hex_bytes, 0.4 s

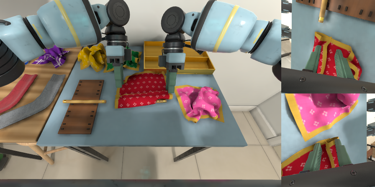R 106 336 265, 0 82 -58, 0 -58 -82, 30. L -75 320 277, 1 82 -57, 0 57 82, 30. Base. Head 0 54. Camera 366, 0 81 58, 100 0 0

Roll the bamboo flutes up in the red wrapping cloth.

7F58167C28A67F2813BAD80C79483D5D17F17EEB91800800800800800
